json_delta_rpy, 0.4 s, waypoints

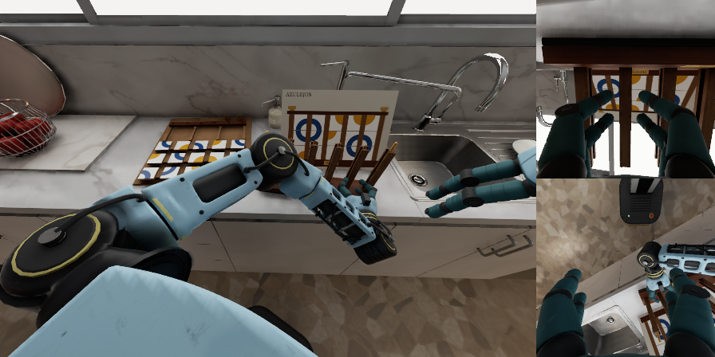R 380 -160 1243, 0 0 -100, 0 100 0, 112, tips 19 -66 131, 19 66 131, -19 66 131, -19 -66 131. L 576 0 1009, 90 37 -23, -38 93 0, 32, tips 18 24 131, 19 -24 131, -19 -25 131, -19 24 131. Base. Head 32 49. Camera 120 39 1467, 56 35 -75, 52 -85 0

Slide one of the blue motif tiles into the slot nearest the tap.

{"right": {"position": {"x": 0.2, "y": 0.3, "z": -0.1}, "rotation": {"roll": -0.1, "pitch": -0.1, "yaw": 0.0}, "index": {"index_x": 0.0, "index_y": -0.1, "index_z": 0.0}, "middle": {"middle_x": 0.0, "middle_y": -0.1, "middle_z": 0.0}}, "left": {"position": {"x": -17.3, "y": 18.7, "z": 0.0}, "rotation": {"roll": -4.6, "pitch": 3.1, "yaw": 2.4}, "grip": 0.55, "thumb": {"thumb_x": 0.0, "thumb_y": 17.0, "thumb_z": 0.0}, "index": {"index_x": 0.0, "index_y": -17.0, "index_z": 0.0}, "middle": {"middle_x": 0.0, "middle_y": -17.0, "middle_z": 0.0}, "ring": {"ring_x": 0.0, "ring_y": 18.0, "ring_z": 0.0}}, "base": {"forward": 0.1, "left": -0.5, "turn_left": 0.0}}
